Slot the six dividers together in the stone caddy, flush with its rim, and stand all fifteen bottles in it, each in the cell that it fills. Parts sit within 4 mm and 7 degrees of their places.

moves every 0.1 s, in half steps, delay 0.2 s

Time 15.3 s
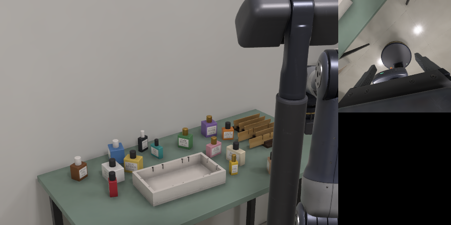C523 R593664545500600500599500515110e584576467

hold
B503499502
B510497508
B521494516
B531491523
B541488530
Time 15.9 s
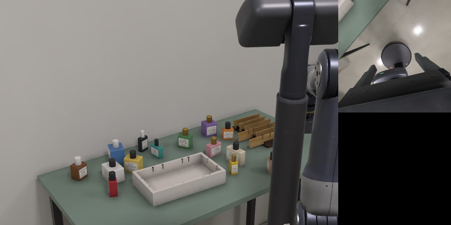C523 R591664549500600500599500517110e585576471

B548486536
B554485540
B559484543
B562484546
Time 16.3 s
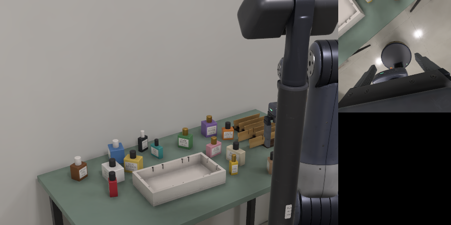C523 R583664571500600500596500528110e585576492

B564483548
B563483547
B560484545
B557485542
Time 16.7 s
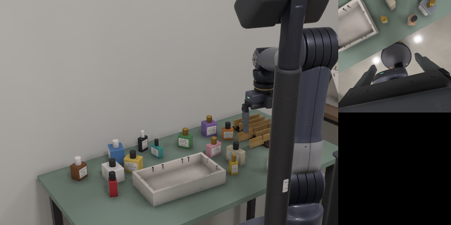C523 R569664598500600500591500541110e582576520

B551486537
B542488532
B535490527
B525493519
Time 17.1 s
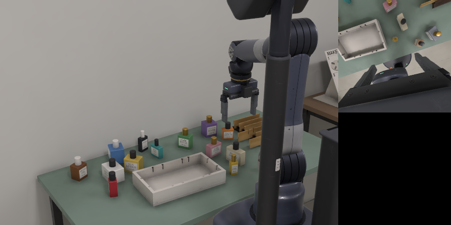C523 R554664619500600500586500551110e576576542

B515496511
hold
hold
hold
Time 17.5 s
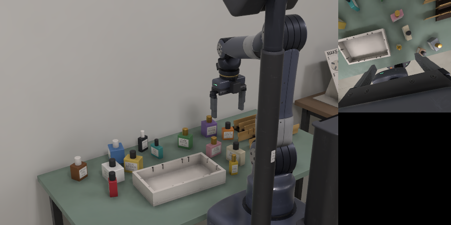C523 R549664625500600500584500555110e574576549

hold
R509494511500508500460
R521488524500518500460
R540486546500532500460
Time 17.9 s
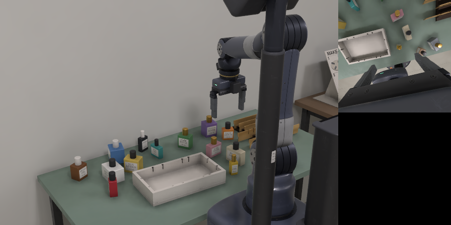C523 R549663625500600500585500553108e574576550

R559488566500546500460
R571494579500556500460
R576500586500562500460
R578508590501564499460
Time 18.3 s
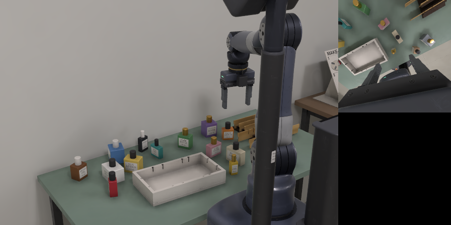C523 R561661638500600500597500523072e572576559

R578514587501564499460
R578524587501564499464
R579534589501564499500
R576546586500562500500
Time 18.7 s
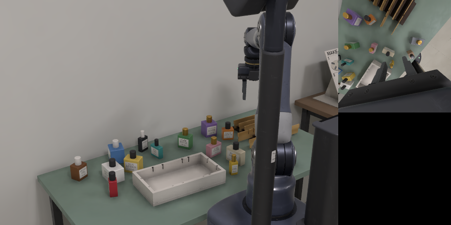C523 R579664657500600500597500474036e574579577

R573558583500560500500
R570572581501558499500
R563582574501552499500
R553596560501546499500
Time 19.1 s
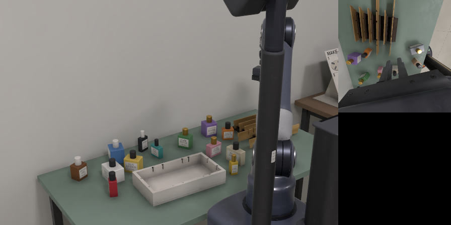C523 R596676675499600499575500434018e581589598

R543602548501536499500
R528592532501524499500
R514578518501512499500
R505554507503506500500
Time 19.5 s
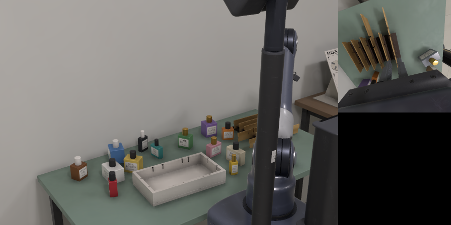C523 R606697686500600499554499416018e587601613

R501532501
R499514499
hold
hold
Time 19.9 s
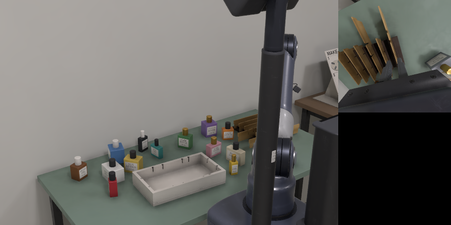C523 R607706687500600500552500414018e588605616

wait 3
R500498497
hold
hold
R501516496
R502534494499500499500
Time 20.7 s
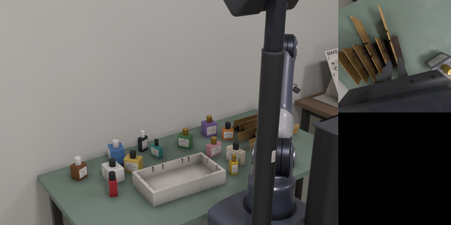C523 R606706687500600500552500414018e588604616

R504540496
R501534499
R500526497
R500516497
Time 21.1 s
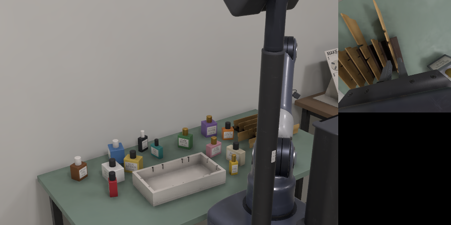C523 R607714687500600499552499414018e589608619

R500508497
hold
hold
R500498500500500500482
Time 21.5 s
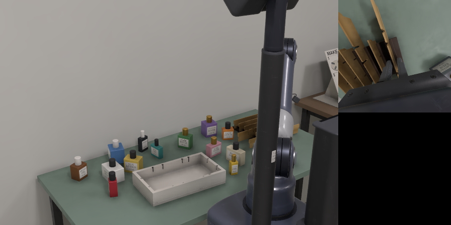C523 R607716686500600499552499414018e589609620

hold
hold
hold
hold
hold
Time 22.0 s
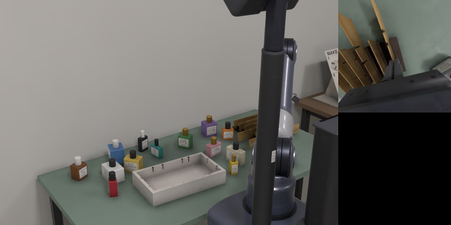C523 R607716687500600499552499414002e589609620

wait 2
R500484497
R498466496
R486444485
R471430472
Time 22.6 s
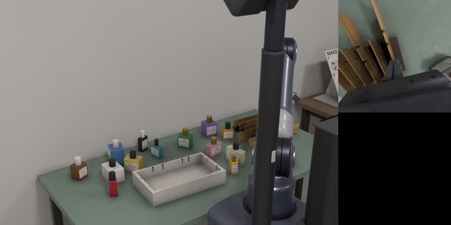C523 R607713686500600499552499414002e589607618

R447430451
R428442431500502500500
R417454422
R414462416
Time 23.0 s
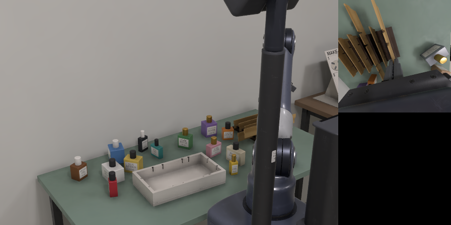C523 R596699677501600500551500414002e582595606

R411470416
R411476416
R410482415499502501500
R411484413
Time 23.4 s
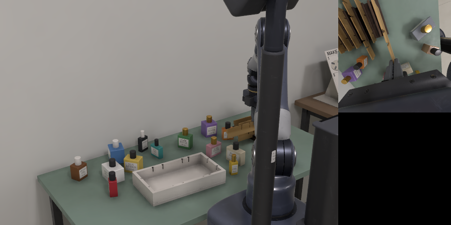C523 R576692659501600500551499414002e574584590

R410488412
R408492414
R410494415499502501500
R411498416
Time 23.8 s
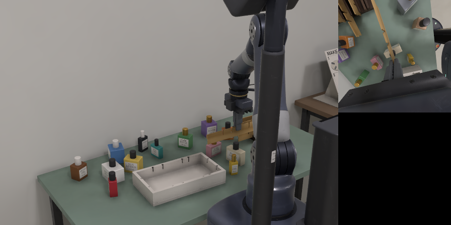C523 R553689639501600500550500414002e568579575

R410502415
R410506415
R410510418499502501500
R410516418
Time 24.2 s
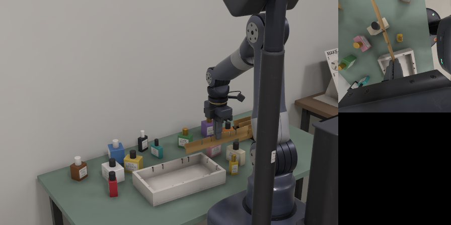C523 R536690623501600500550500413002e566577565

R413526420
R420534424
R437538442
R456542459
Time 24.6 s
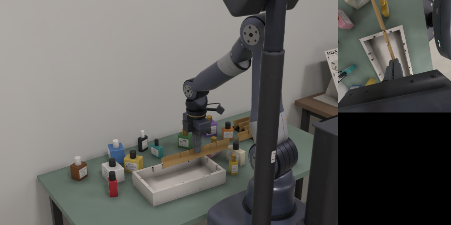C523 R517695606501600500549499413002e560578564

R476536479
R491528492500502503500
hold
R501504501500500500500
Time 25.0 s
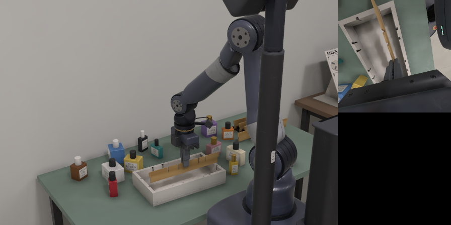C523 R510703600500600500548500412002e553579567

hold
hold
hold
hold
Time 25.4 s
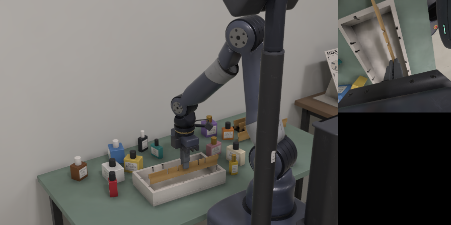C523 R510704600500600500548500412002e553580567

hold
R503500500
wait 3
R501500501
R500506503499500501500
R499508504
R499510504499500501500
R499510501
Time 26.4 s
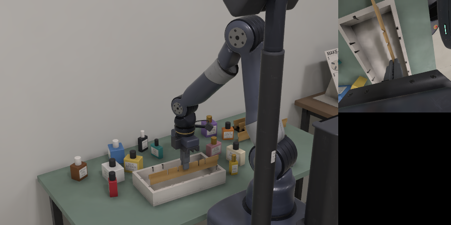C523 R510705601500600499548499413002e552580568

R500510500
R503510500500500503500
R503510500
R501510501
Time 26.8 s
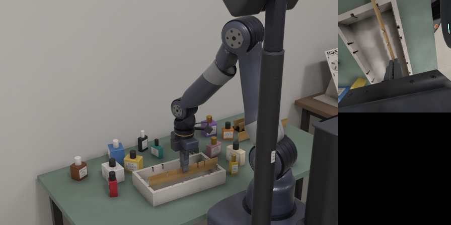C523 R510707601499600499548500413002e550581570

R501510501
R503510500
R503508500
R504506501
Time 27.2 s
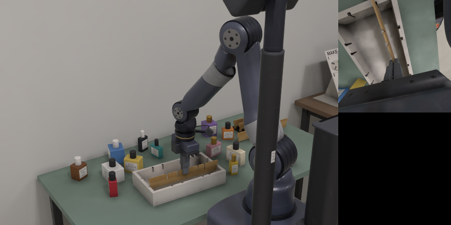C523 R510710601498600499548500413002e549581571

R504504501501500499500
R503506500
R503508500501500496500
R501510499
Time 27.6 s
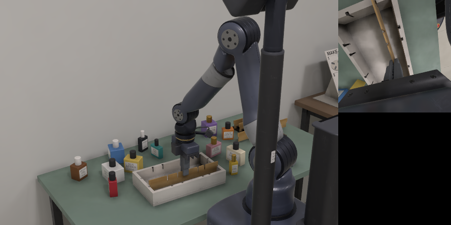C523 R510711601499600499548500413002e547582572

R503510500
R501510501
R501510501
R503510500
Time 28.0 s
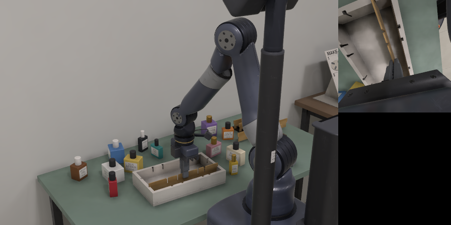C523 R510714601500600500548500412002e545583573

R503510500
R503508500
R503506500
hold
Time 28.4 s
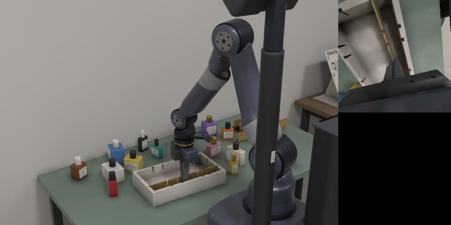C523 R510715601500600500548500412002e543584574

hold
R501500501500500500511
hold
hold
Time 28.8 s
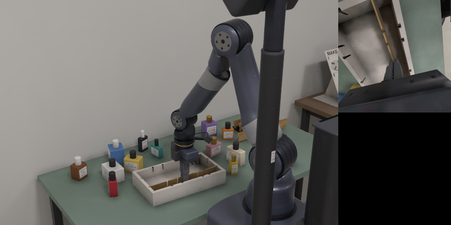C523 R510716601500600500548500412011e543584574

hold
R501498499
R501486499
R504472501
R512460513
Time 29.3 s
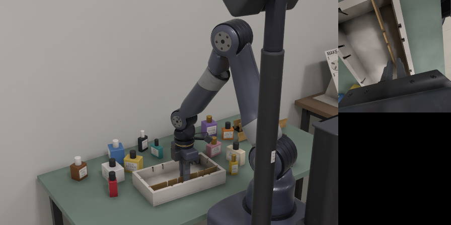C523 R510715601500600500548499412013e544584574

R525454530500500500504
R546458554
R564464575
R575472590500498500500
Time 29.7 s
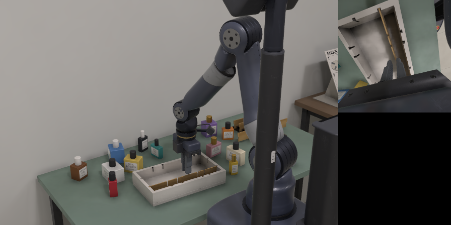C523 R514707605500600500548500413017e553580571

R580478594
R578484596
R580488594
R580492594501498499500
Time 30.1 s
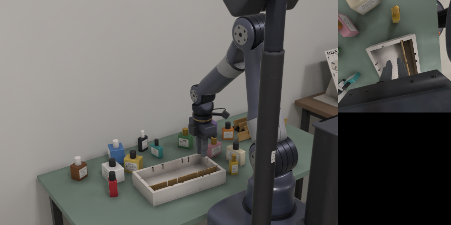C523 R530701625499600499549500413017e560580576

R581492598
R581496598
R583498597
R581500596501498499500
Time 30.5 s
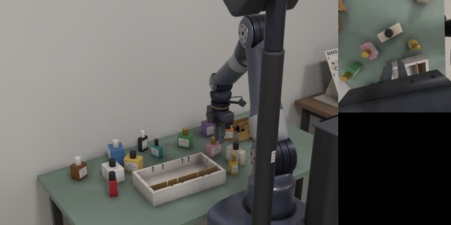C523 R548699645499600499550500413017e565583587

R580502597
R580504597
R578506596
R580510594501498499500
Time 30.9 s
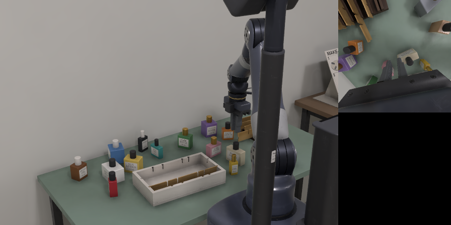C523 R569699668499600499551500414017e571590600

R580514594
R575518590
R571522586
R561526573
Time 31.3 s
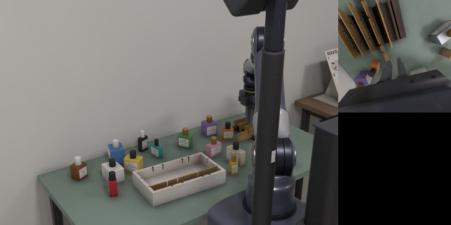C523 R586702689500600499551500414017e579602615

R547528555
R529524534
R514520518
R503510505
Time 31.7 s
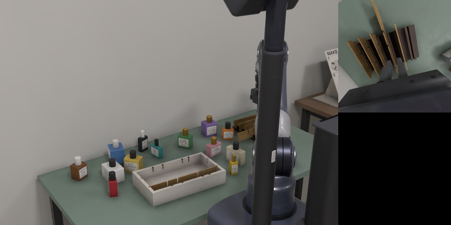C523 R597707701500600499551499414017e584614625

hold
R500498497500498500500
hold
hold
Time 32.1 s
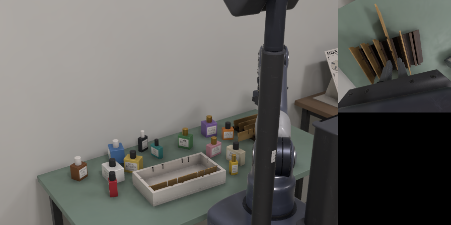C523 R598709702500600500552500414017e585616626

hold
hold
hold
R497498497
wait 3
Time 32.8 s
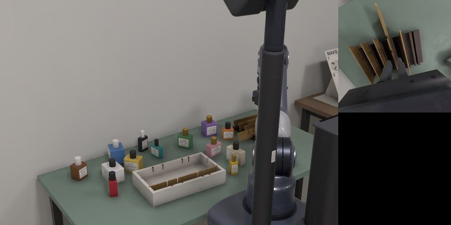C523 R598709702500600499552499415017e584616626

R501508499
R501518499
R500526497
R499526499
R499520499
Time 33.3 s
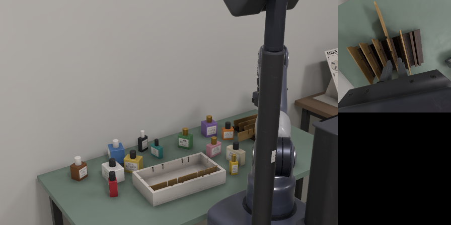C523 R598713702500600499552499415017e585617627

R501512499
R500506497
hold
hold
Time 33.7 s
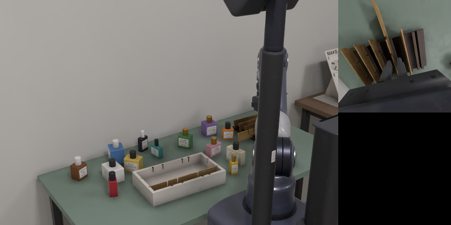C523 R598716702500600499552499415017e585619628

R501498499500500500483
hold
hold
hold
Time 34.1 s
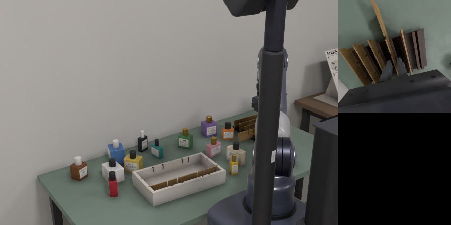C523 R598716702500600499552499415009e585619628

hold
hold
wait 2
R499482499
R498464496501498499500
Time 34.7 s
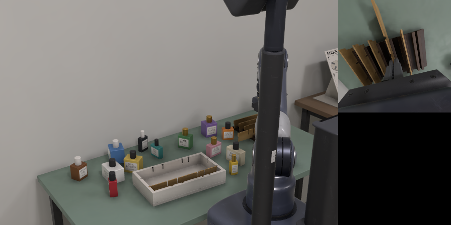C523 R598716702500600499552499415002e585619628

R486442485501488499500
R471432469500474500500
R453434453500456500500
R443448441499444501500
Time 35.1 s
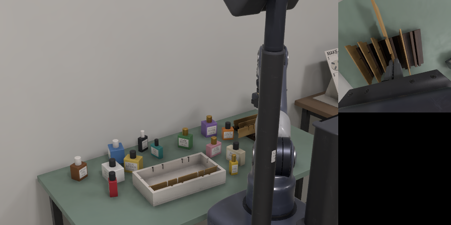C523 R594705699501600500560500420002e582611623

R435458435499438501500
R437466436499438499500
R437474436499440499500
R437478436499440501500
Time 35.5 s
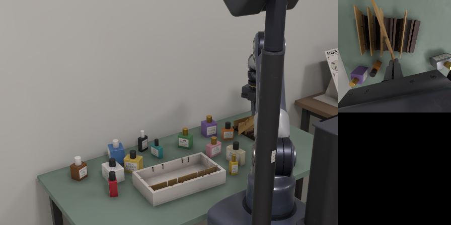C523 R582697688500600500586500450002e576598611

R437480436499438501500
R437484436500438500500
R437486436500438500500
R437488436497438500500
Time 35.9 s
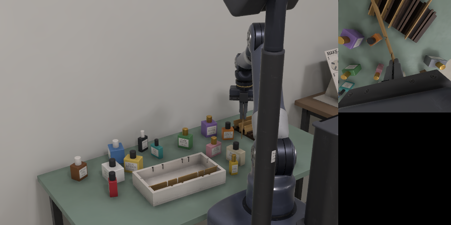C523 R568692674501600500600499495002e570590600

R437490436497438500500
R438492437499440501500
R437492439499440501500
R435494437500438500500
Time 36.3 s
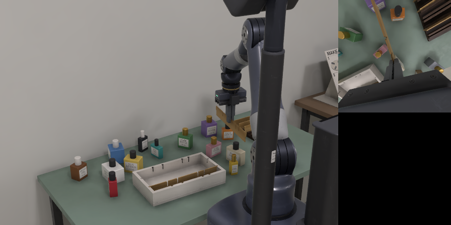C523 R553690661501600500591499541002e565585590

R437498436500438500500
R438498437499440501500
R437500436499438501500
R437502436499438501500
